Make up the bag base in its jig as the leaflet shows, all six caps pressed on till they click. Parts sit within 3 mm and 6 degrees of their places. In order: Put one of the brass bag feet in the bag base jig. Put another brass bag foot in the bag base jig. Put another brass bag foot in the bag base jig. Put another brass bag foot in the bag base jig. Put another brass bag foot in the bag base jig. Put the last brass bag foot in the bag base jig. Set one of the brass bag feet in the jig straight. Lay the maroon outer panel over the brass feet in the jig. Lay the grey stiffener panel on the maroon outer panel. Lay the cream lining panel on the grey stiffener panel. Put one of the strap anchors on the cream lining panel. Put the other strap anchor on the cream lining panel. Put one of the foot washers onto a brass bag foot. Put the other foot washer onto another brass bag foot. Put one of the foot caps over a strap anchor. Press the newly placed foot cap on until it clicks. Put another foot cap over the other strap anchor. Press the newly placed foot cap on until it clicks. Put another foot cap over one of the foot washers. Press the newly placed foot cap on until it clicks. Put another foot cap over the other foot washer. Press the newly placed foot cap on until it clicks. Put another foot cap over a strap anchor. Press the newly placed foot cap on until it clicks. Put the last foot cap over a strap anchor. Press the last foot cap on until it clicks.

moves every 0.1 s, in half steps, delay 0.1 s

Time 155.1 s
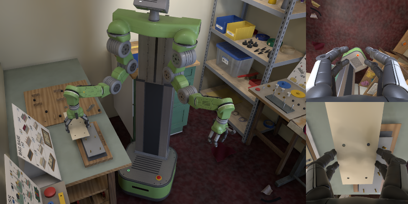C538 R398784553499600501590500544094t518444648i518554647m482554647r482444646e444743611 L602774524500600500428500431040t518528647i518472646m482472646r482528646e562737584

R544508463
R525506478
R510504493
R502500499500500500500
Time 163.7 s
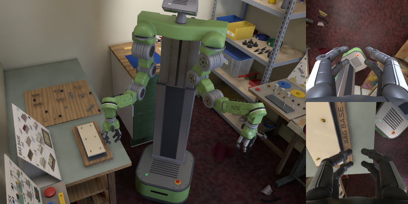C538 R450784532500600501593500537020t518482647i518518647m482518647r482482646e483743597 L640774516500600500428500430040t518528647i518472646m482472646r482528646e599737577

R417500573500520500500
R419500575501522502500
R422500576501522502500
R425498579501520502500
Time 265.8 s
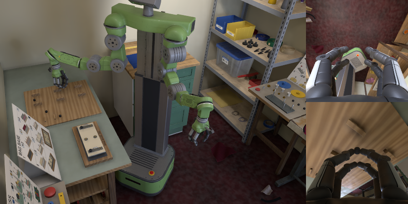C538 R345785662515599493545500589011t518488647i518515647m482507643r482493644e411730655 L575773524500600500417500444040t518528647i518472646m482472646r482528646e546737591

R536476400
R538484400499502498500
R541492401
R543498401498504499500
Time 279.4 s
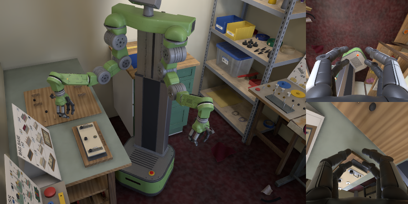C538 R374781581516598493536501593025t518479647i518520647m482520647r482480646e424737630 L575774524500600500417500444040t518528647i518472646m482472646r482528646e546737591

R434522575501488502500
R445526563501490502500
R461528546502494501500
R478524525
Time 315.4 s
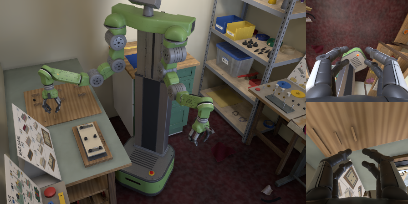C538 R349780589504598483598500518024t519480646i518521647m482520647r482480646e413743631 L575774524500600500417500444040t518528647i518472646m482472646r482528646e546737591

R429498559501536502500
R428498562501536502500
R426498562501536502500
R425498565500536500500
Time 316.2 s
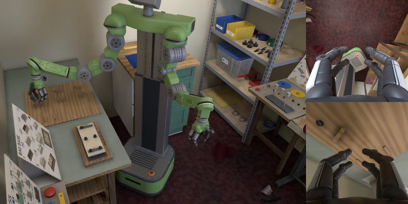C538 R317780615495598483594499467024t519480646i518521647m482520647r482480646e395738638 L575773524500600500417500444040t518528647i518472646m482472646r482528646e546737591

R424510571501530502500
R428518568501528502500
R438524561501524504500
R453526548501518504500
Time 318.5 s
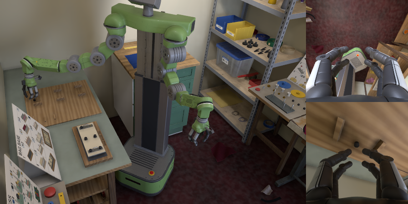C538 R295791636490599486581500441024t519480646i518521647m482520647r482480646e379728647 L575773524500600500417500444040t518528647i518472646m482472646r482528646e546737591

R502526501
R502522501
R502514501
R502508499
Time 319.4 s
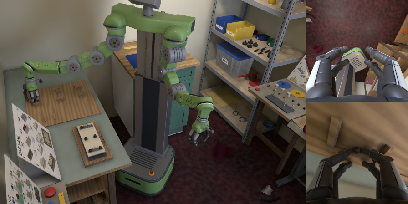C538 R295798636490599486580500441024t519480646i518520647m482520647r482480646e378728647 L575773524500600500417500444040t518528647i518472646m482472646r482528646e546737591

Rt500505500i500494500m500495500r500505500
Rt500505500i500494500m500495500r500504500
Rt500501500i500498500m500499500r500501500
Rt500503498i500493497m500495498r500506498
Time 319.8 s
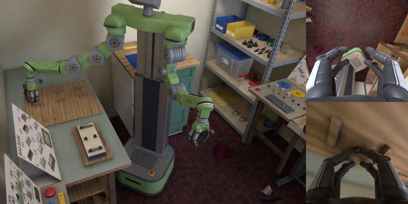C538 R295798636490599486580500441013t519486647i518515647m482514647r482488647e378728647 L575773524500600500417500444040t518528647i518472646m482472646r482528646e546737591

Rt500506497i500488495m500492496r500510496
Ri500489495
Rt500508497i500490496m500494497
hold
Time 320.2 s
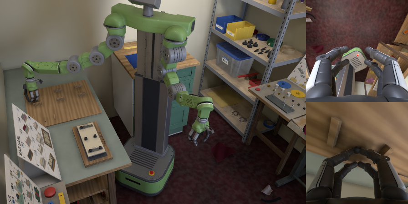C538 R295798636490599486580500441011t519486646i518513646m482508644r482495644e378728647 L575773524500600500417500444040t518528647i518472646m482472646r482528646e546737591

Rm500496499
hold
R502496501
R502486501
R504474501
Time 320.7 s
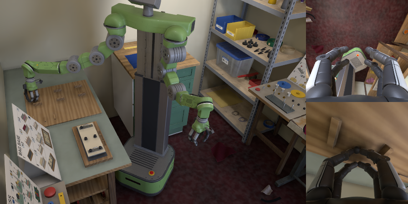C538 R295798636490599486580500441011t519486646i518513646m482508644r482495644e378728647 L575773524500600500417500444040t518528647i518472646m482472646r482528646e546737591

R506460498
R510448491500496500500
R526440474500486500500
R545442454500478500500
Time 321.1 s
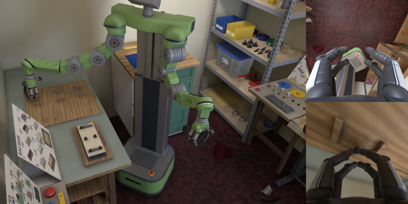C538 R296791635490598486581500441011t519486646i518513646m482508644r482495644e380729646 L575773524500600500417500444040t518528647i518472646m482472646r482528646e546737591

R560452439500470500500
R570464430500466500500
R574476429499462498500
R572486432499462498500
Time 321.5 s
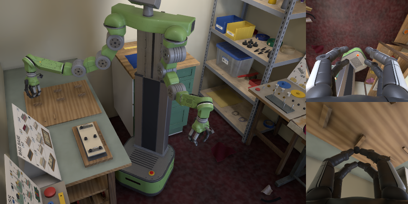C538 R307781623491598485591501458011t519486646i518513646m482508644r482495644e388734642 L575773524500600500417500444040t518528647i518472646m482472646r482528646e546737591

R571492436499462498500
R574498440499462498500
R574498444499462498500
R573500448501462498500
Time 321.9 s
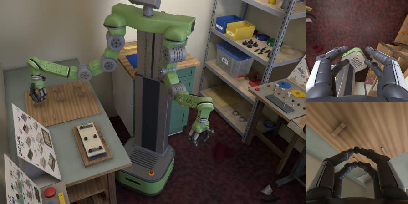C538 R322779610496598483599501484011t519486646i518513646m482508644r482495644e397738637 L575773524500600500417500444040t518528647i518472646m482472646r482528646e546737591

R571500451501462498500
R572500453499462498500
R570500455499462498500
R569500458499462498500
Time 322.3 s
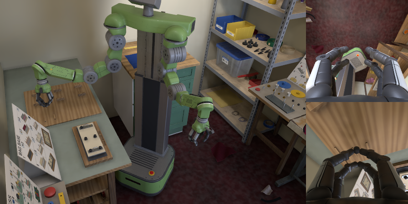C538 R337779599501599483599501511011t519486646i518513646m482508644r482495644e406740634 L575773524500600500417500444040t518528647i518472646m482472646r482528646e546737591

R568500462499464498500
R567500465499464498500
R565500467499464498500
R564500469499464498500
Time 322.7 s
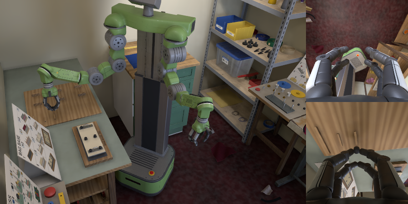C538 R351779590506599484593501538011t519486646i518513646m482508644r482495644e414741632 L575773524500600500417500444040t518528647i518472646m482472646r482528646e546737591

R563500474499464498500
R561498474500462500500
R562498476500462500500
R561500479499464498500
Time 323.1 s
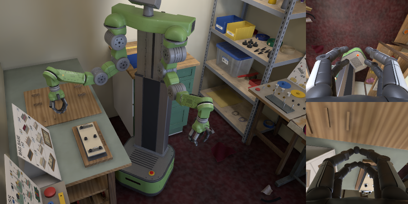C538 R365779584510599486579501561011t519486646i518513646m482508644r482495644e421740632 L575774524500600500417500444040t518528647i518472646m482472646r482528646e546737591

R559500481499464498500
R557500482499464498500
R555500482500464500500
R554500485500464500500
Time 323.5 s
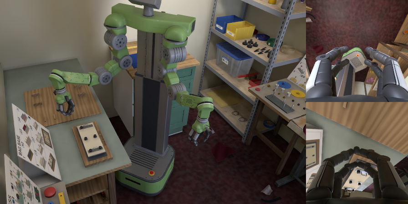C538 R377779579513599489560501580011t519486646i518513646m482508644r482495644e427739632 L575774524500600500417500444040t518528647i518472646m482472646r482528646e546737591

R554498487499464498500
R553498487499464498500
R551500488500464500500
R549500490500462500500
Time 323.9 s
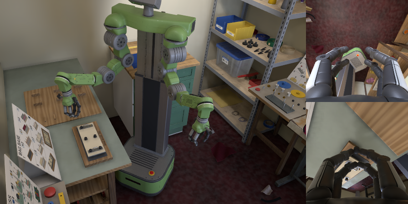C538 R389779576515599493537500593011t519486646i518513646m482508644r482495644e432737633 L575774524500600500417500444040t518528647i518472646m482472646r482528646e546737591

R547500491499462498500
R547500491499464498500
R547500491500464500500
R545500491500464500500
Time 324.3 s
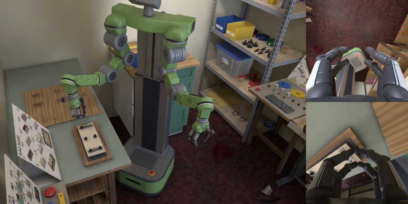C538 R399779573517599498510500599011t519486646i518513646m482508644r482495644e435736633 L575774524500600500417500444040t518528647i518472646m482472646r482528646e546737591

R543500492499464498500
R542500492499464498500
R542500492500464500500
R540500493500466500500
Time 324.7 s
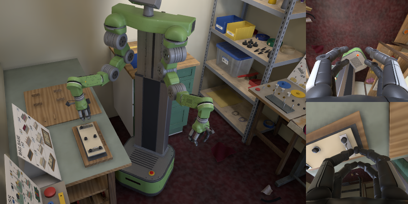C538 R409779571516599503483500599011t519486646i518513646m482508644r482495644e438734633 L575774524500600500417500444040t518528647i518472646m482472646r482528646e546737591

R534500495499468498500
R528500496499474498500
R520500496500482500500
R512500499500488500500
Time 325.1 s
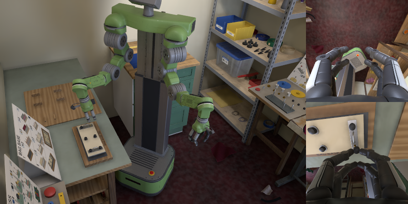C538 R416779570516599507461500592011t519486646i518513646m482508644r482495644e440732633 L576774524500600500417500444040t518528647i518472646m482472646r482528646e546737591

hold
R501500502
Ri500491497
hold
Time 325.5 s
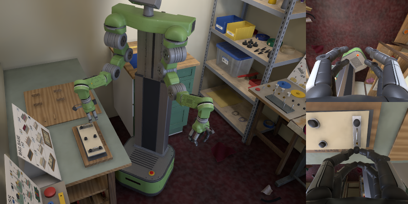C538 R418780569515599508456500590011t519486646i518513646m482508644r482495644e440732633 L575774524500600500417500444040t518528647i518472646m482472646r482528646e546737591

hold
hold
R499500502
R497500503
hold
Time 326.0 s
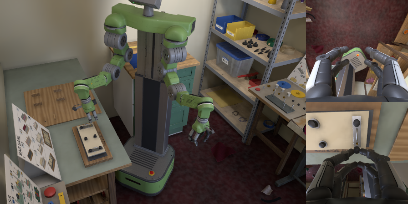C538 R418780569515599507456500590011t519486646i518513647m482508644r482495644e440732633 L575774524500600500417500444040t518528647i518472646m482472646r482528646e546737591

hold
hold
R501508502
R501520502
R501524502
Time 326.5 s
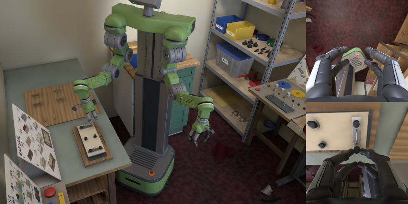C538 R417780569515599507456500590011t519486646i518513647m482508644r482495644e440732633 L575774524500600500417500444040t518528647i518472646m482472646r482528646e546737591

R501520502
R501516502
R501512502
R499510502
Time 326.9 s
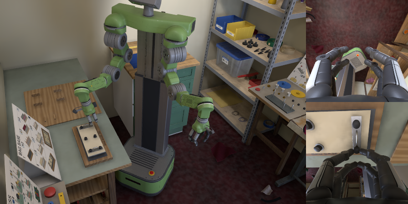C538 R417785569515599508456500590011t519486646i518513647m482508644r482495644e440735633 L575774524500600500417500444040t518528647i518472646m482472646r482528646e546737591

R499510502
R501508502
R501504502t500506498i500493498m500497499r500503499
Rt500502499i500497499m500499499r500501499
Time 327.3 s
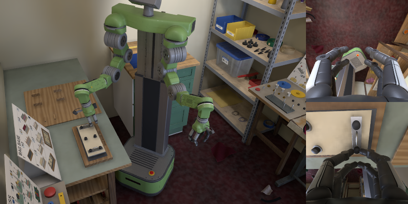C538 R417787569515599507456500590011t519486646i518514647m482508644r482495644e440736633 L575774524500600500417500444040t518528647i518472646m482472646r482528646e546737591

Rt500499500i500501500m500501500r500499500
Rt500498500r500499500
Rt500498500i500501499m500502500r500498500
Rt500497500i500502500m500503500r500497500
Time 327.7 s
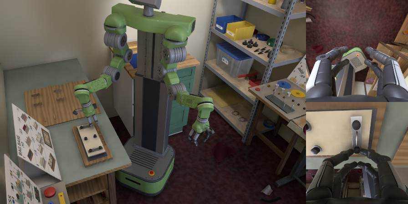C538 R417787569515599507456500590014t519485646i518515647m482509644r482494644e440737633 L575774524500600500417500444040t518528647i518472646m482472646r482528646e546737591

Rt500495500i500505500m500507501r500492501
Rt500497500m500508501r500490501
Rm500507502r500491502
Rm500505501r500494501
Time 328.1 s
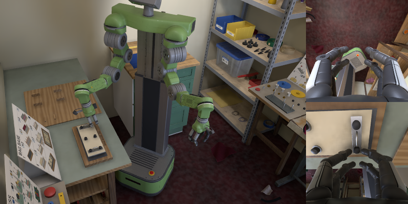C538 R417787569515599507456500590022t519480646i518519647m482514645r482487645e441737633 L575774524500600500417500444040t518528647i518472646m482472646r482528646e546737591

Rm500503501r500496501
hold
hold
R498484501m500501500
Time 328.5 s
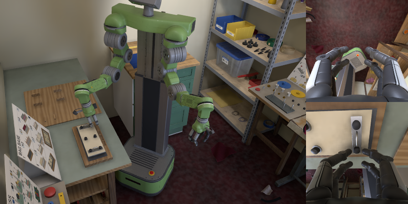C538 R417787569515599507456500590024t519480646i518520647m482519646r482481646e441737633 L575774524500600500417500444040t518528647i518472646m482472646r482528646e546737591

R496470501t500502500i500496499m500498500r500502500
R496476501t500504500i500494499m500495500r500504500
Rt500504500r500504500
Rt500504500i500495500m500495500r500504500
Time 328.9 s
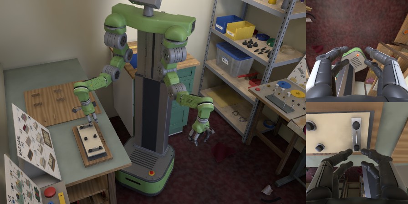C538 R417783569515599507456500590017t519483646i518516646m482517646r482483646e440734633 L576774524500600500417500444040t518528647i518472646m482472646r482528646e546737591

Rt500504500i500496500m500495500r500504500
Rt500504500i500496500m500495500r500504500
Rt500504500i500496500m500495500r500504500
Rt500504500i500496500m500495500r500504500
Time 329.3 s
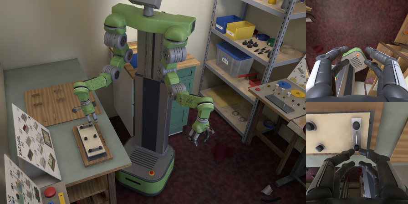C538 R417783569515599507456500590007t519488646i518512646m482511647r482487646e440734633 L575774524500600500417500444040t518528647i518472646m482472646r482528646e546737591

Rt500504500i500496500m500495500r500504500
Rt500504500i500496500m500495500r500505500
R501500502t500504500i500496500r500505500
R501506502t500504500i500496500r500505500
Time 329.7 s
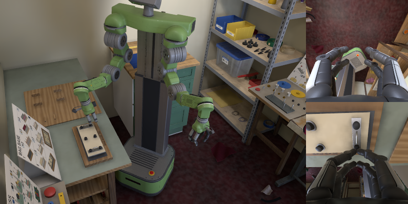C538 R417783569515599507456500590000t519493646i518508646m482506647r482492647e440734633 L575774524500600500417500444040t518528647i518472646m482472646r482528646e546737591

R501514502t500502499i500497499m500496498r500503499
R501520502t500502499i500496498m500495498r500503498
R501520502t500503499m500494498r500504498
R501522504
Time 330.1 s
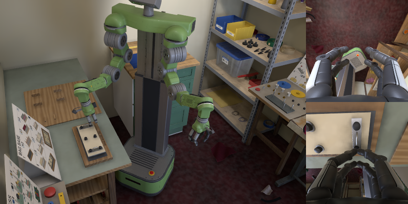C538 R417785569515599507456500590000t519494646i518508646m482505647r482493647e440735633 L576773524500600500417500444040t518528647i518472646m482472646r482528646e546737591

Rr500504499
R501514504
R499504504
R499494504
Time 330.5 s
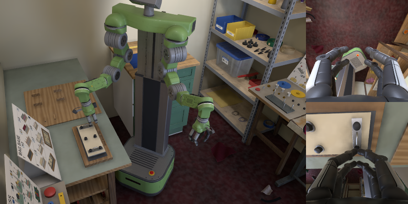C538 R417785569514599507456500590000t519494647i518508646m482505647r482492647e440736633 L576774524500600500417499444040t518528647i518472646m482472646r482528646e546737591

R501486502t500502499i500495499m500496498
R501486502501500498500t500498500i500500499m500500499r500500499
Rt500491500i500507500m500509499r500493499
Rt500487500i500512500m500514500r500489500
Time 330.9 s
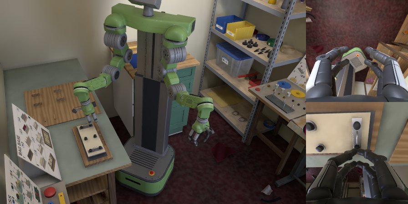C538 R417783569515598508456500590000t519493647i518508646m482506647r482492647e440734633 L575774524500600500417500444040t518528647i518472646m482472646r482528646e546737591

Rt500489500i500512501m500513500r500489500
hold
Ri500503500
hold
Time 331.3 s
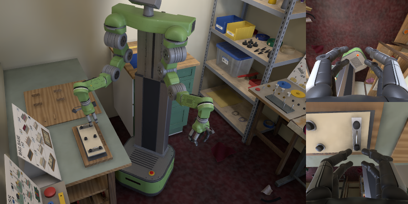C538 R417783569516598508456500590023t519481647i518520647m482519647r482481647e440734632 L575774524500600500417500444040t518528647i518472646m482472646r482528646e546737591

R501502502
R501516504
R503528503
R501522504
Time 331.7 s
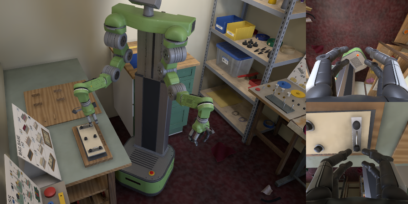C538 R417786569516598508456500590023t519481647i518520647m482520647r482480647e440735633 L576774524500600500417500444040t518528647i518472646m482472646r482528646e546737591

R501508502
hold
Rt500504500i500497500m500497500r500503500
Rt500506500i500495500m500495500r500505500
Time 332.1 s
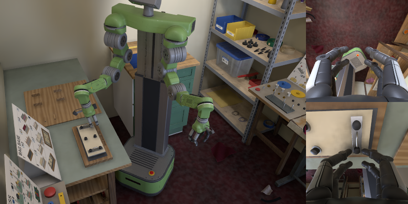C538 R417788569516598508456500590023t519481647i518520647m482520647r482480647e440737633 L575774524500600500417500444040t518528647i518472646m482472646r482528646e546737591

R499500502i500495500m500495500r500505500
Rt500502499i500498499m500498499r500502499
R499498502t500502499i500498499m500498499r500502499
R499494502t500503499i500497499m500498499r500503499
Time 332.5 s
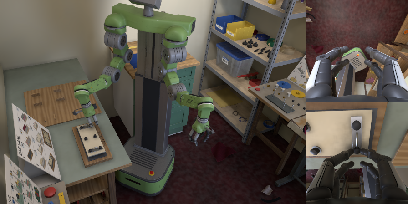C538 R417788569516598508456500590014t519485647i518516646m482515646r482485646e440737633 L576774524500600500417500444040t518528647i518472646m482472646r482528646e546737591

R501490502r500502500
R501492502
hold
hold
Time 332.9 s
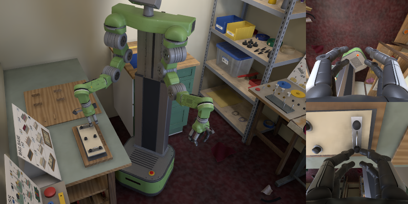C538 R417786569516598508456500590011t519487646i518514646m482513646r482487646e440736633 L576774524500600500417500444040t518528647i518472646m482472646r482528646e546737591

Rt500501500i500499500
Rt500497500i500502500m500503501r500497500
Rt500494500i500505501m500506501r500494501
Rt500494500i500506501m500506501r500494501
hold
Rt500498500m500502500
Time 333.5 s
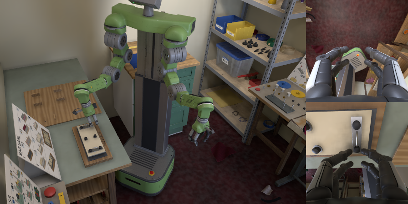C538 R417787569516598508456500590021t519481647i518518647m482519647r482482647e440736633 L575774524500600500417500444040t518528647i518472646m482472646r482528646e546737591

R499496502i500501500
R499488502r500499500
R501478502t500495500i500505500m500505500r500494500
R501470502t500492500i500508500m500508500r500491500
